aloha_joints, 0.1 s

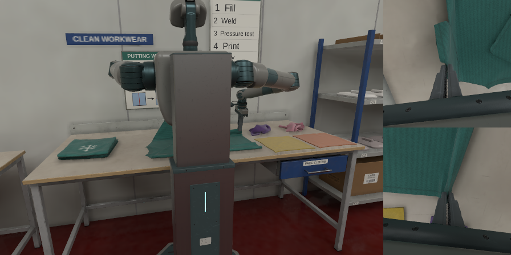R joints 75 66 -93 99 75 -67 -54, 596 -466 852, 16 0 -99, 99 1 16, 4. L joints 95 17 -106 86 93 -75 -22, 663 46 948, 5 0 -100, -100 -1 -5, 4. Torso joints 744. Base. Camera -951 202 1285, 95 -19 -24, -20 -98 -2
[1.656, 0.301, -1.842, 1.497, 1.621, -1.312, -0.378, 0.03, 1.314, 1.155, -1.628, 1.728, 1.315, -1.172, -0.947, 0.03, 0.744, 0.000, 0.000, 0.000]

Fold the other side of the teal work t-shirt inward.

[1.700, 0.346, -1.850, 1.679, 1.586, -1.302, -0.238, 0.00, 1.296, 1.217, -1.626, 1.828, 1.231, -1.110, -0.878, 0.00, 0.744, 0.000, 0.000, 0.000]
